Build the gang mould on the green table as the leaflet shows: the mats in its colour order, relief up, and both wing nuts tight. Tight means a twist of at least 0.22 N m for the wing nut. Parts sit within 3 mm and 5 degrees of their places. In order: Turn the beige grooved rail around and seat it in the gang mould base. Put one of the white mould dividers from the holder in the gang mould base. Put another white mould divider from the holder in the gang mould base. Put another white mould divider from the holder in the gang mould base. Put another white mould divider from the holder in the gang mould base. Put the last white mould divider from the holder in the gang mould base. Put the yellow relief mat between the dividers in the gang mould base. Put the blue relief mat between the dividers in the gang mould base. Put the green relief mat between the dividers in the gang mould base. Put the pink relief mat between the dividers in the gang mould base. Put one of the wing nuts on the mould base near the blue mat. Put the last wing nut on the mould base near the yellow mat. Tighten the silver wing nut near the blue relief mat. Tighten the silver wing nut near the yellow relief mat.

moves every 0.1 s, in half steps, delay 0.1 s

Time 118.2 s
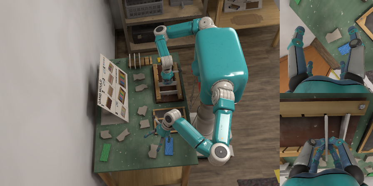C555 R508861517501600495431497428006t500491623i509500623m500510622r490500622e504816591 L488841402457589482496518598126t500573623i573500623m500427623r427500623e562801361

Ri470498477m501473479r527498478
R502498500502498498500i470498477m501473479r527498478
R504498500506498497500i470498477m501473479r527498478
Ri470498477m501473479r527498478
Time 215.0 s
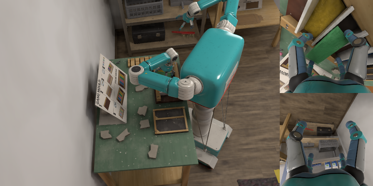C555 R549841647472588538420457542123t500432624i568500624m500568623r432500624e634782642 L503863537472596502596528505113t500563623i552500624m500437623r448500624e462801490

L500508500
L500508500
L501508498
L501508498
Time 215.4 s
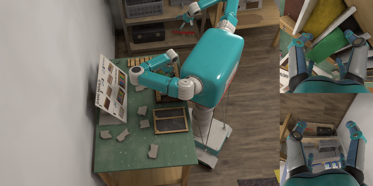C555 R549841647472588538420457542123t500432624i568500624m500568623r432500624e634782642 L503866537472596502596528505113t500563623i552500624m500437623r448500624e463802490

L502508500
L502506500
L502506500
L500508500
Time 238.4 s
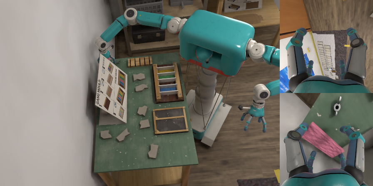C555 R395863579500600499500499400113t500436623i553500624m500563623r446500624e454788617 L625841418490588454437530572124t500569623i568500623m500431623r432500624e698776459

R552454506499514522500
R572464507497518530500
R586470508494522534500
R596474506490524537500e565398529
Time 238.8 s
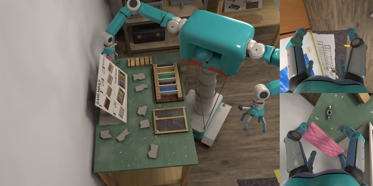C555 R406853580481598499490497401113t500436623i553500624m500562623r446500625e464768627 L625841418490588454437530572124t500569623i568500623m500431623r432500624e698776459

R604476505488526535500e565412519
R612478503485526531500e561430515
R618482499485528523500e549452514
R604486463476532509500e519490511
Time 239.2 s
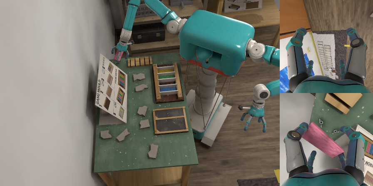C555 R428849581457590496474484405113t500436623i553500624m500562623r446500625e477752631 L625842418490588454437530571124t500569623i568500623m500431623r432500624e698776459

R583494424470536497500
R557500395465534490500
R539498378465530488500
R540496374465528488500
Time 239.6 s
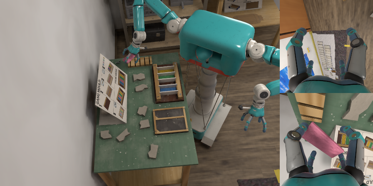C555 R444848563457589487452465420113t500436623i553500624m500562623r446500625e468762629 L625841418490588454437530572124t500569623i568500623m500431623r432500624e698776459

R549496378467528485500
R561498385467528483500
R571498391469528481500
R582496398471528477500
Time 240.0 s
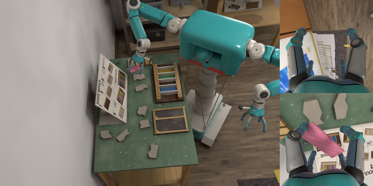C555 R456848537464589473432455442113t500436623i553500624m500562623r446500625e454784615 L625841418490588454437530572124t500569623i568500623m500431623r432500624e699776459

R590496406473528475500e467588395
R598498415477528475500e477582389
R607500423483530473500e490582374
R611510435499532476500e505568348
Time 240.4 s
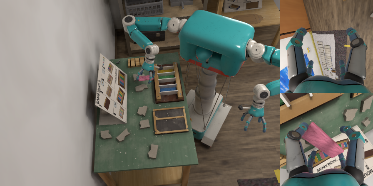C555 R476848517474589464414461467113t500436623i553500624m500562623r446500625e448803591 L625841418490588454437530572124t500569623i568500623m500431623r432500624e699776459

R608520451517536481500e523558335
R590520498528536491500e528528367
R566518547532534501500e520490411
R541516564526528505500e512474447
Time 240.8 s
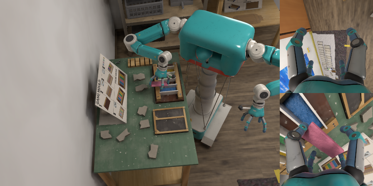C555 R497853512476596482404474487113t500436623i553500624m500562623r447500625e453808563 L625842418490588454437530572124t500569623i568500623m500431623r432500624e698776459

R522514553518520505500e509480470
R513518531512512503500e503486482
R507522516e502496492
R502516506502502500500
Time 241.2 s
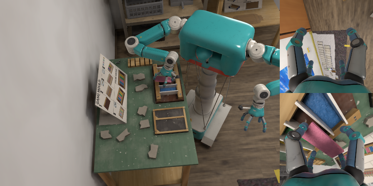C555 R502857521471596498404471496113t500436623i553500624m500562623r447500625e454805558 L625842418490588454437530572124t500569623i568500623m500431623r432500624e698776459

R500508504
hold
R502500500
hold
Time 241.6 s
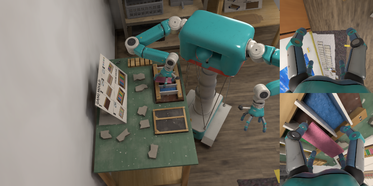C555 R502859522472596499404472496113t500436623i553500624m500562623r447500625e454806558 L625841418490588454437530572124t500569623i568500623m500431623r432500624e699776459

hold
hold
hold
hold
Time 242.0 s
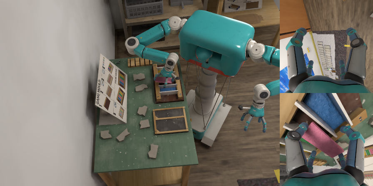C555 R502860522472596499404472496113t500436623i553500624m500562623r447500625e455806558 L625841418490588454437530572124t500569623i568500623m500431623r432500624e699776459

R500496502
hold
R500496502
hold
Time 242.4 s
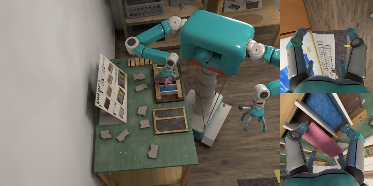C555 R502859522472596498404472496113t500436623i553500624m500562623r447500625e454806559 L625842418490588454437530572124t500569623i568500623m500431623r432500624e699776459

hold
R504498500504502500500
R506498498508504500500e503488484
R506498498508504500500
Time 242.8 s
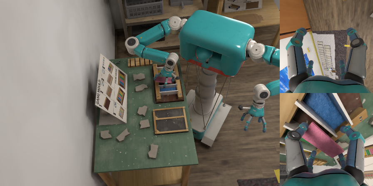C555 R502860522472596501404472497113t500436623i553500624m500562623r447500625e455805557 L625841418490588454437530572124t500569623i568500623m500431623r432500624e699776459

Re502482490
R502498500502500500500
hold
hold
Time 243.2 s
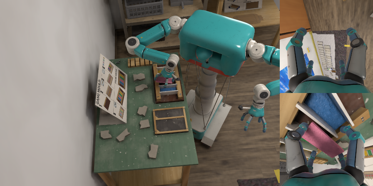C555 R503860521472596504404472497113t500436623i553500624m500562623r447500625e455803555 L625841418490588454437530571124t500569623i568500623m500431623r432500624e698776459

R500498502
hold
hold
hold
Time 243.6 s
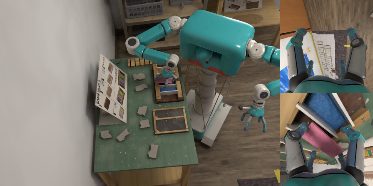C555 R503860522472596504404472497113t500436623i553500624m500562623r447500625e455803555 L625842418490588454437530572124t500569623i568500623m500431623r432500624e698776459

hold
R500498500500500498500
hold
R502500500
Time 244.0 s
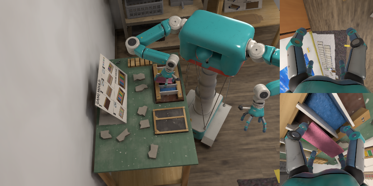C555 R503860521473596504404473497113t500436623i553500624m500562623r447500625e455803556 L625842418490588454437530572124t500569623i568500623m500431623r432500624e698776459

R502502500
R500502500
R500502500
R500502504
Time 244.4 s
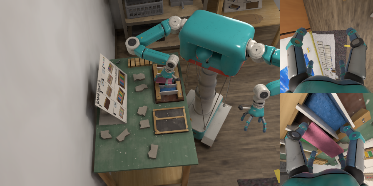C555 R503861521473596504404473497113t500436623i553500624m500562623r447500625e455804556 L625842418490588454437530572124t500569623i568500623m500431623r432500624e698776459

R502502504
R500502502
R500506500
R500508500
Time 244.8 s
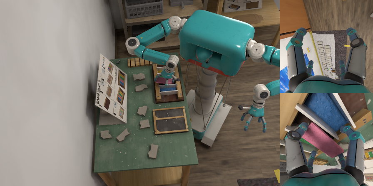C555 R503862521473596504404473497113t500436623i553500624m500562623r447500625e455805556 L625842418490588454437530572124t500569623i568500623m500431623r432500624e698776459

R502508502
R502506502
R502506500
R500506500
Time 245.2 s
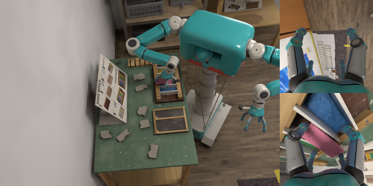C555 R503864521473596504404473497113t500436623i553500624m500562623r447500625e456806556 L625842418490588454437530572124t500569623i568500623m500431623r432500624e698776459

R500508502
R500508502
R502508500
R502508500
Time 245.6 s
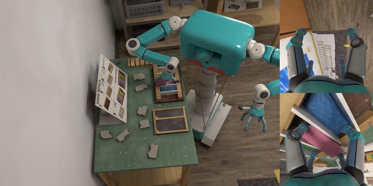C555 R503866521473596504404473497113t500436623i553500624m500562623r447500625e456807556 L625841418490588454437530572124t500569623i568500623m500431623r432500624e698776459

R502508502
R500506502
R500506500
R500508500
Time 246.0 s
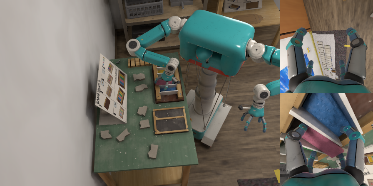C555 R503869521473596504404473497113t500436623i553500624m500562623r447500625e456809556 L625841418490588454437530572124t500569623i568500623m500431623r432500624e698776459

R502506502
hold
hold
hold
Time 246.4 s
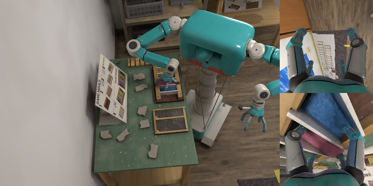C555 R503870521473596504404473497113t500436623i553500624m500562623r447500625e456810556 L625842418490588454437530572124t500569623i568500623m500431623r432500624e698776459

Rt500503500m500495501
Rt500501500m500500501
Rt500499500i502500500m500502500r498500500
Rt500497500i503500500m500503500r497500500
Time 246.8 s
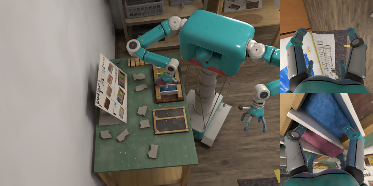C555 R503870521473596504404473497115t500436623i553500624m500564623r447500625e456810556 L625842418490588454437530572124t500569623i568500623m500431623r432500624e698776459

Rt500496500i505500500m500503500r495500500
Rt500494500i512500500m500506500r490500500
R500498500t500498500i511500499m500503500r490500499
Ri509500499r492500499
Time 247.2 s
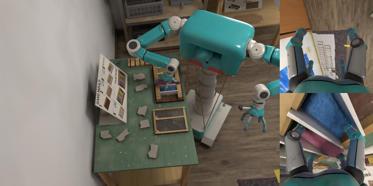C555 R503870521473596504404473497126t500430623i561500625m500569623r439500625e456810556 L625842418490588454437530572124t500569623i568500623m500431623r432500624e698776459

Rt500502500m500499500r495500499
Rr497500499
R500496502498500496500i502500499
R500492500498502490500
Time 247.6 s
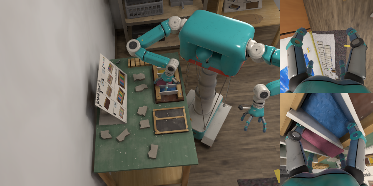C555 R503870521473596504404473497124t500431623i567500624m500568623r433500624e456809557 L625842418490588454437530572124t500569623i568500623m500431623r432500624e698776459

R502488500497502484500i502500499
R502484500495502478500
R502484500495502474500i501500500
R502486500495502474500
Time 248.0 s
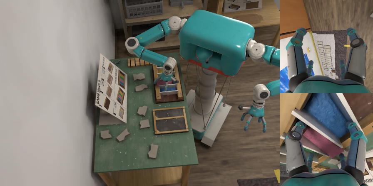C555 R503868521486599501401486499124t500431623i568500623m500568623r432500623e453807564 L625842418490588454437530572124t500569623i568500623m500431623r432500624e698776459

R508490500497502478500
R516494501499500482500
R522496503499500486500i502500499
R524498503500500492500
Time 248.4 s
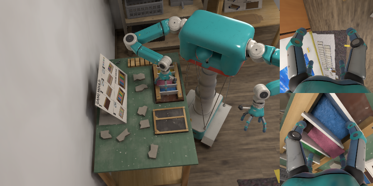C555 R506866521501600500400501500124t500431623i567500624m500569623r432500623e451807569 L625842418490588454437530572124t500569623i568500623m500431623r432500624e698776459

R524498503500500494500i502500499
R522498503
R516498501500500498500
R508498502
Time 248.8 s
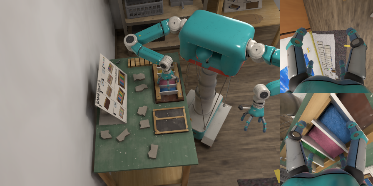C555 R511866521506600499400506500124t500431623i568500623m500569623r432500623e452809567 L625842418490588454437530572124t500569623i568500623m500431623r432500624e698776459

hold
hold
R500476500e498482496
R502454498t500505500i495500500m500495500r504500500e496468492
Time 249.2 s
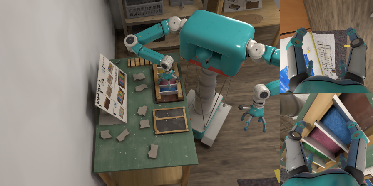C555 R511865522506600500400506500124t500431623i569500623m500569623r432500623e452808567 L625842418490588454437530572124t500569623i568500623m500431623r432500624e698776459

R513444485492494500500t500513500i487500500m500487500r512500500
R529448469482488503500i487500500m500487500
R548456444466480506500t500509500i488500500m500488500r511500500
R561464425454474510500t500505500i487500500m500487500r511500500
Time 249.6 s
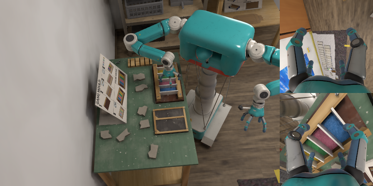C555 R515855516505599490400504493100t500443623i557500623m500557623r443500623e454803560 L625841418490588454437530572124t500569623i568500623m500431623r432500624e699776459

R557466425451470514500t500504500i487500500m500487500r512500500
R533468438453470518500t500505500i488500500m500488500r511500500
R469478475469470525500t500506500i488500500m500488500r512500500e489474519
R406490510489470533500t500508500i488500500m500488500r512500500e461454578
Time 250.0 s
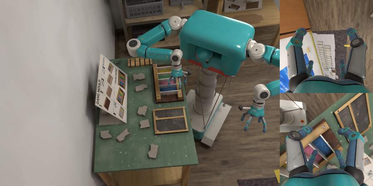C555 R524848501499591458405486473080t500449623i543500623m500542623r456500623e456801552 L625842418490588454437530572124t500569623i568500623m500431623r432500624e698776459

R377494530502470534500t500509500i488500500m500488500r512500500e457448610
R375498536508472534500t500510500i488500500m500488500r512500500e465454616
R378498542512472534500t500512500i495500500m500495500r511500500e477454615
R380498549514472533500t500512500i495500500m500495500r506500500e487452617
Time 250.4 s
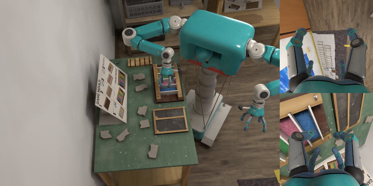C555 R494848508483589458422462450053t500462623i528500623m500528623r471500624e449791577 L625842418490588454437530572124t500569623i568500623m500431623r432500624e698775459

R387498561517470531500t500512500i496500500m500497500r504500500e499456614
R393498571519470531500t500503499i492500498m500492498r508500498e509456612
R398498581521472529500t500514494i476500489m500476489r524500489
R404498586523472527500t500502499i497500499m500497499r504500498
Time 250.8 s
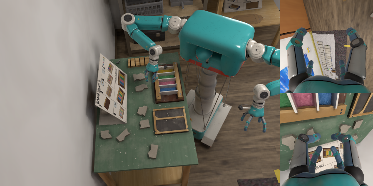C555 R473848521472589464442455432038t500472623i522500622m500523622r478500623e450781602 L625841418490588454437530572124t500569623i568500623m500431623r432500624e698776459

R414498596527470525500t500512496i487500494m500488494r513500493
R424498601529470523500t500497503i512500505m500512505r487500505
R437498611531470521500
R449498612531472517500
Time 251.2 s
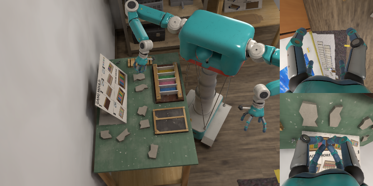C555 R454848542463590475466462414024t500479621i516500620m500516620r484500620e460772623 L625842418490588454437530572124t500569623i568500623m500431623r432500624e698776459

R466498590525480511500i506500502
R481498561516486507500e537462526
R486498547514488505500e533454511
R488498549514488503500e532452507
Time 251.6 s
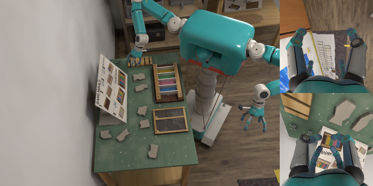C555 R447848560459590484481474405036t500475623i524500623m500524623r476500623e469763631 L625842418490588454437530572124t500569623i568500623m500431623r432500624e698776459

R488496551514490503500e530460507
R477500569518484503500
R464506594524476501500
R447510570520472489500e526464495
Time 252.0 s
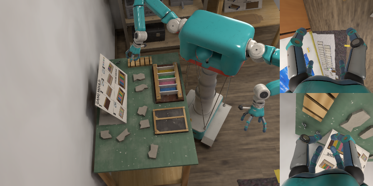C555 R443848573458590491493487401036t500475623i525500623m500524623r476500623e478753633 L625842418490588454437530572124t500569623i568500623m500431623r432500624e698776459

R429518521509472476500e483496477
R413524484501474468500
R409524472496472466500
R411522470492470466500
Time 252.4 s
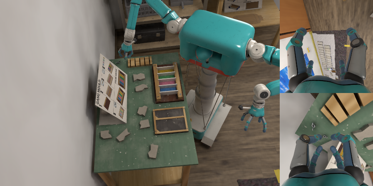C555 R427853577476596490512492401036t500475623i525500623m500524623r476500623e470759630 L625842418490588454437530572124t500569623i568500623m500431623r432500624e699776459

R429522475493474474500
R451524482495482482500
R471526489496490490500
R486526497498496496500
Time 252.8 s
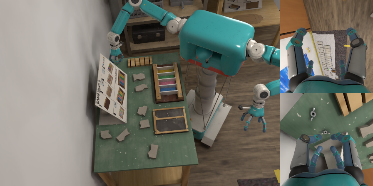C555 R413858572496598483526485405036t500475623i525500623m500524623r476500623e461773626 L625842418490588454437530572124t500569623i568500623m500431623r432500624e699776459

R496528500
R500530500
R500530502500500500500
R500526502
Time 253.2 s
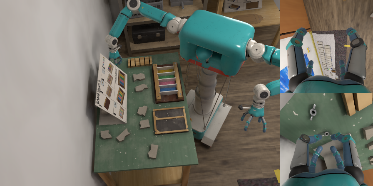C555 R412866571497598482526484405036t500475623i525500623m500524623r476500623e459777625 L625842418490588454437530572124t500569623i568500623m500431623r432500624e699776459

R500518502
R502510500
hold
R500500502
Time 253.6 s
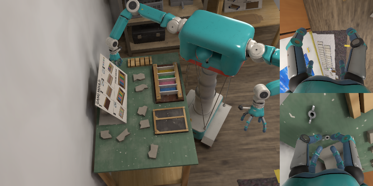C555 R412869571497598482526484405036t500475623i525500623m500524623r476500623e459779624 L625841418490588454437530572124t500569623i568500623m500431623r432500624e698776459

R500500502
hold
hold
hold
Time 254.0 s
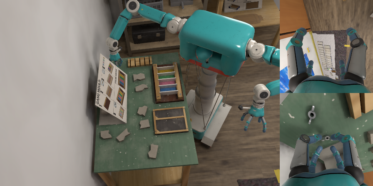C555 R412869572497598482526484405036t500475623i525500623m500524623r476500623e458779624 L625841418490588454437530572124t500569623i568500623m500431623r432500624e698776459

R499502488500498500500
R499510478500496502500
R499520482
R500526494
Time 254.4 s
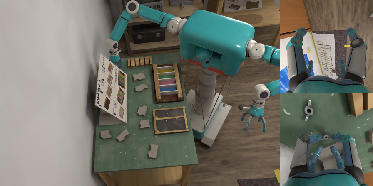C555 R412872568497598482528484405036t500475623i525500623m500524623r476500623e457782623 L625842418490588454437530572124t500569623i568500623m500431623r432500624e698776459

R500530500
R500526502
R502514500
hold
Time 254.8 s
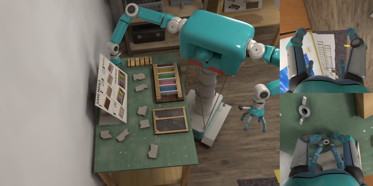C555 R412877568496598483528484405036t500475623i525500623m500524623r476500623e456786622 L625841418490588454437530572124t500569623i568500623m500431623r432500624e699776459

hold
R500500502t500503500i496500500m500497500r504500500
Rt500511500i488500500m500489500r511500500
Ri488500500r512500500
R500498500t500507500i494500499m500493500r506500500
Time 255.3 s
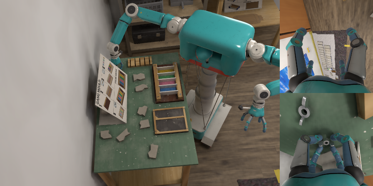C555 R412877568496598483528484405020t500484623i517500624m500517623r483500623e456786622 L625841418490588454437530572124t500569623i568500623m500431623r432500624e698776459

Rt500509496i485500493m500486493r514500493
Rt500521487i470500478m500470479r530500479
Rt500529476i460500462m500461463r540500462
Rt500529476i461500461m500462463r539500462
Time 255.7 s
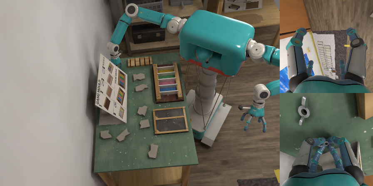C555 R412877568496598482528484405010t500488622i511500621m500511621r489500621e456786622 L625841418490588454437530572124t500569623i568500623m500431623r432500624e698776459

hold
hold
R500476500
R500454500r538500463
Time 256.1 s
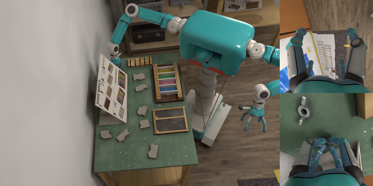C555 R412877568497598483528484405009t500489621i511500621m500511621r489500621e456785622 L625842418490588454437530572124t500569623i568500623m500431623r432500624e698776459

R500438502
R502434502
R506432496500498500500
R516436489500494504500
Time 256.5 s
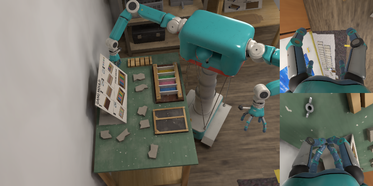C555 R412864568496598482528484405009t500489621i511500621m500511621r489500621e459777624 L625841418490588454437530571124t500569623i568500623m500431623r432500624e698776459

R541450476501482514500
R568466461503470522500
R592474446505462528500
R603478437505458530500
